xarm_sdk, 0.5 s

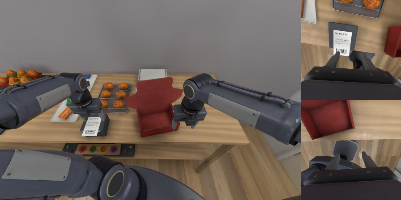R 347 1 1056, 0 0 -100, 43 -90 0, 70. L 247 401 1023, 0 1 -100, 43 -90 -1, 70. Base. Camera 45 28 1528, 61 25 -75, 38 -93 0
right.set_servo_cartesian([347.4, 1.1, 1056.2, -179.8, 0.0, 25.2])
right.set_gripper_position(537)
left.set_servo_cartesian([247.0, 401.4, 1023.3, -179.6, -0.2, 25.4])
left.set_gripper_position(539)
base.move(0.0, 0.0, 0.0)

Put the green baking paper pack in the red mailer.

right.set_servo_cartesian([347.2, 2.3, 1056.3, -180.0, 0.0, 25.2])
left.set_servo_cartesian([246.9, 402.1, 1023.1, -179.7, -0.2, 25.4])
base.move(-56.4, 142.4, -8.0)
